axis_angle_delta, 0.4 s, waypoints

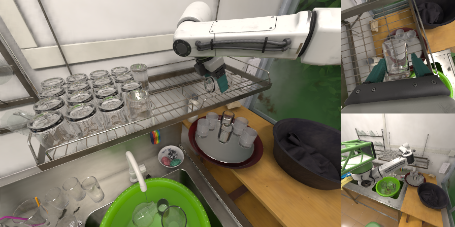R 955 -118 773, 8 -51 -86, -99 -14 -1, 70. Base. Head -15 38. Camera 526 173 1015, 76 -21 -62, -26 -97 0

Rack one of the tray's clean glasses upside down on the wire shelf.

position: -0.1 0.4 0.2; rotation: -0.99 -0.10 -0.01 15.5
base: 0.0 0.0 0.0
